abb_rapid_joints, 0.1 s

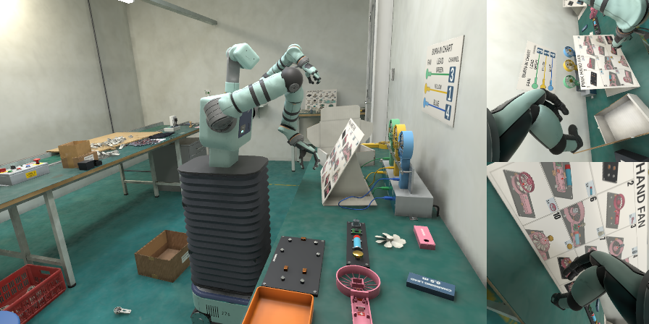R joints 124 21 -116 119 -139 96 -90, 402 -52 94, 0 -42 -91, 100 0 0, 36, tips 13 15 104, 18 63 105, 3 64 105. L joints -32 114 83 115 -99 90 147, 403 305 434, 30 30 -90, -70 71 0, 13, tips 14 -22 90, 14 -57 92, 6 -37 62. Torso joints 224. Base. Camera 550 -1323 485, -32 91 -27, 95 31 -7
T_ROB_R: MoveAbsJ [123.7,20.8,-116.3,119.4,-139.1,95.8,-90.3], vmax, fine, tool0;
T_ROB_R: g_MoveTo 35.6;
T_ROB_R: Set_thumb [13.0,15.3,104.3];
T_ROB_R: Set_index [17.6,63.2,105.3];
T_ROB_R: Set_middle [3.5,63.9,105.4];
T_ROB_L: MoveAbsJ [-32.3,114.3,83.2,114.6,-99.4,89.7,146.7], vmax, fine, tool0;
T_ROB_L: g_MoveTo 12.6;
T_ROB_L: Set_thumb [14.3,-21.5,90.2];
T_ROB_L: Set_index [14.5,-56.8,91.9];
T_ROB_L: Set_middle [5.6,-36.7,62.1];
Set_torso [224.0];
Set_base [0.0,0.0,0.0];

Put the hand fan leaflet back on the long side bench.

T_ROB_R: MoveAbsJ [129.2,26.3,-113.8,124.5,-134.8,96.5,-93.3], vmax, fine, tool0;
T_ROB_R: g_MoveTo 35.5;
T_ROB_R: Set_thumb [12.7,15.3,104.3];
T_ROB_R: Set_index [18.0,63.8,104.8];
T_ROB_R: Set_middle [3.2,63.2,105.1];
T_ROB_L: MoveAbsJ [-32.2,114.3,83.2,114.4,-99.4,89.8,146.5], vmax, fine, tool0;
T_ROB_L: g_MoveTo 13.1;
T_ROB_L: Set_thumb [13.7,-21.6,90.2];
T_ROB_L: Set_index [14.5,-56.8,91.8];
T_ROB_L: Set_middle [5.6,-36.7,62.2];
Set_torso [222.6];
Set_base [-0.1,0.2,0.0];
